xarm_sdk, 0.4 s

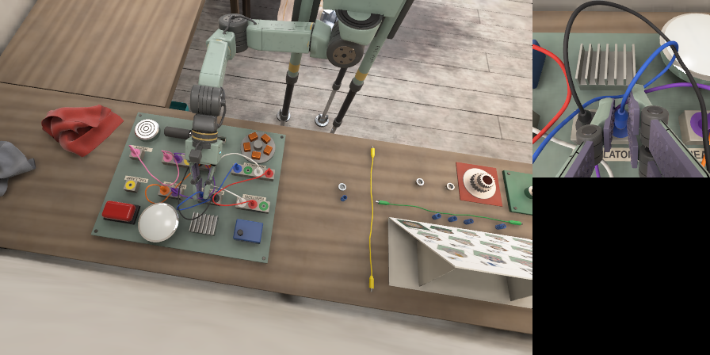R 732 -369 70, 73 -3 -68, -3 -100 0, 11. Base. Camera 932 -192 772, -35 -1 -94, -12 99 4
arm.set_servo_cartesian([732.1, -368.6, 70.3, 179.7, -47.3, -1.6])
arm.set_gripper_position(76)
base.move(0.0, 0.0, 0.0)

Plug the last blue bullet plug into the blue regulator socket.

arm.set_servo_cartesian([733.8, -369.5, 58.0, 179.4, -46.7, 2.6])
arm.set_gripper_position(38)
base.move(0.1, -0.1, 0.0)
